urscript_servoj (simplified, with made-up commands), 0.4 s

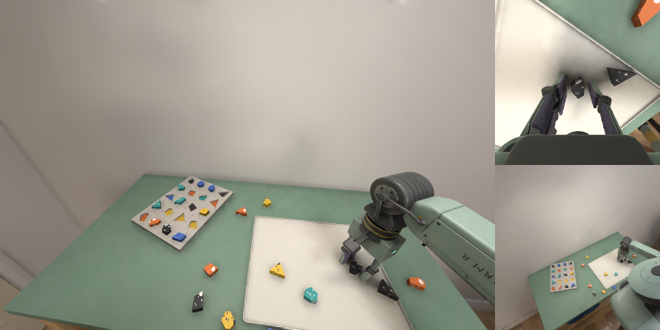R joints 102 100 -77 124 -74 95 -96, 527 -239 25, 0 0 -100, -87 -50 0, 39. Torso joints 581. Base. Camera 245 10 491, 84 10 -54, 11 -99 0
servoj([1.7824, 1.7497, -1.3454, 2.1649, -1.2966, 1.6528, -1.6787])
rq_move(172)
set_torso([0.581])
set_base([0.000, 0.000, 0.0000])

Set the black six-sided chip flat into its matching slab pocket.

servoj([1.7799, 1.7773, -1.2940, 2.1403, -1.2468, 1.6849, -1.6849])
